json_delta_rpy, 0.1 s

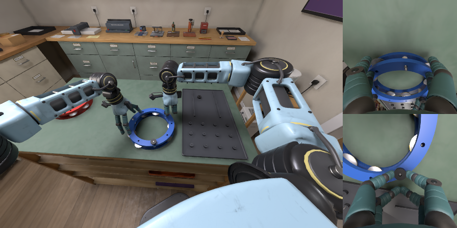R 482 -206 55, 1 0 -100, 96 -27 1, 18, tips 19 -16 130, 19 18 131, -19 7 126, -19 -5 126. L 517 -13 47, -13 -17 -98, 79 -61 0, 112, tips 19 66 131, 19 -66 131, -19 -66 131, -19 66 130. Base. Head -26 49. Camera 120 -36 497, 59 -29 -76, -44 -90 0

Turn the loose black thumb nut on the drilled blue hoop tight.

{"right": {"position": {"x": -2.4, "y": 3.4, "z": 0.1}, "rotation": {"roll": -0.1, "pitch": 0.1, "yaw": -12.3}, "grip": 0.02}, "left": {"ring": {"ring_x": 0.0, "ring_y": -0.8, "ring_z": 1.2}}}
